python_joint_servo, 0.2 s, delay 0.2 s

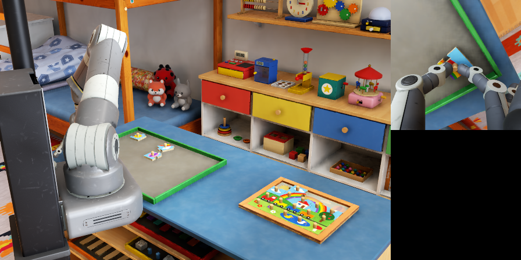R joints -63 57 30 79 -48 62 -80, 156 658 38, 0 0 -100, -96 27 0, 6, tips 0 -17 175, 30 120 161, 0 12 177, -30 116 165. Torso joints 740. Base. Camera -130 -1078 845, 37 84 -39, 91 -40 -2
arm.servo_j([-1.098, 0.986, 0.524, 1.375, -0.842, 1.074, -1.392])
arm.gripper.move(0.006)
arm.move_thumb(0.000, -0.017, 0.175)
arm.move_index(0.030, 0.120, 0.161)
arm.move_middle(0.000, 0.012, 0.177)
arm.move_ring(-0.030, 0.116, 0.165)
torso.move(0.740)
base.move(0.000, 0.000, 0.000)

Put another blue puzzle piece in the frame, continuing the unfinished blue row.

arm.servo_j([-1.092, 0.952, 0.533, 1.379, -0.835, 1.108, -1.413])
arm.gripper.move(0.000)
arm.move_thumb(0.000, -0.008, 0.171)
arm.move_index(0.030, 0.109, 0.170)
arm.move_middle(0.000, -0.003, 0.171)
arm.move_ring(-0.030, 0.109, 0.170)
